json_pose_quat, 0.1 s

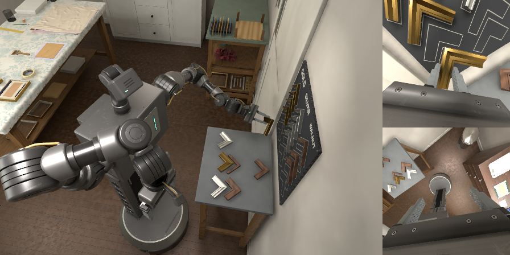R 393 -233 1476, 0 0 -100, 0 -100 0, 110. L 537 573 1089, 97 15 -20, -2 -76 -65, 29. Base. Camera 622 -438 2198, -31 53 -79, 87 49 -1
{"right": {"position": [0.393, -0.233, 1.476], "rotation": [0.000, 1.000, 0.000, 0.000], "gripper": 0.110}, "left": {"position": [0.537, 0.573, 1.089], "rotation": [0.269, -0.742, 0.221, -0.572], "gripper": 0.029}, "base": [0.000, 0.000, 0.000]}

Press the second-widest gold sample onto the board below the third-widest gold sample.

{"left": {"position": [0.553, 0.580, 1.121], "rotation": [0.325, -0.656, 0.212, -0.647], "gripper": 0.000}}
